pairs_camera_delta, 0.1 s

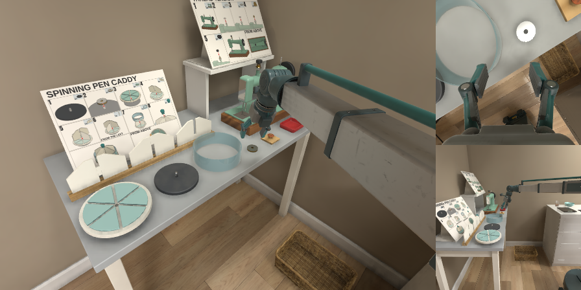R 123 -40 804, -15 57 81, 98 -3 20, 62. Base. Camera 541, 2 -82 -56

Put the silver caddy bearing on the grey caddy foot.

position x=+23 y=-7 z=+64 rotation rx=+0.7 ry=-2.1 rz=-5.7 | base forward=+0 left=+0 turn_left=+0.0
